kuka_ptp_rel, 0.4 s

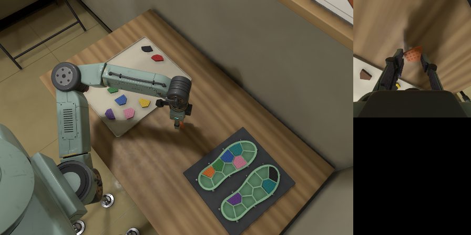R joints -61 110 80 114 -113 -91 -2, 650 3 70, 0 1 -100, -80 -60 0, 42. Torso joints 568. Base. Camera 393 -278 962, 27 30 -91, 75 -66 0

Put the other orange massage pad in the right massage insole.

PTP_REL {A1 15.99, A2 -2.24, A3 -1.08, A4 -0.47, A5 1.72, A6 -2.15, A7 2.33}
GRIP(32.5)
